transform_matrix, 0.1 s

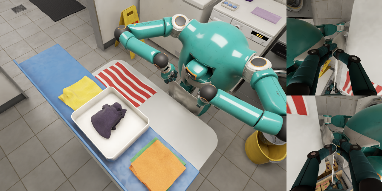R 241 -89 985, -44 10 -89, -90 -5 44, 0, tips 0 -2 145, 12 4 147, -12 5 147. L 240 127 983, -43 -9 -90, 90 -4 -43, 0, tips 0 0 145, 12 -1 145, -12 -5 148. Base. Camera 845 239 1809, -41 -37 -83, -70 72 2
right matrix: 0.003 -0.896 -0.444 0.241 -0.994 -0.052 0.099 -0.089 -0.112 0.441 -0.891 0.985; gripper: 0.000; thumb: 0.000 -0.002 0.145; index: 0.012 0.004 0.147; middle: -0.012 0.005 0.147
left matrix: -0.006 0.901 -0.434 0.240 0.995 -0.037 -0.090 0.127 -0.097 -0.433 -0.896 0.983; gripper: 0.000; thumb: 0.000 0.000 0.145; index: 0.012 -0.001 0.145; middle: -0.012 -0.005 0.148
base: 0.000 0.000 0.000

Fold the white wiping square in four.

right matrix: 0.005 -0.903 -0.430 0.249 -0.994 -0.053 0.100 -0.089 -0.113 0.427 -0.897 0.962; thumb: 0.000 0.029 0.123; index: 0.012 -0.023 0.131; middle: -0.012 -0.021 0.132
left matrix: -0.010 0.907 -0.422 0.247 0.995 -0.032 -0.093 0.127 -0.098 -0.421 -0.902 0.960; thumb: 0.000 -0.028 0.124; index: 0.012 0.020 0.132; middle: -0.012 0.023 0.131
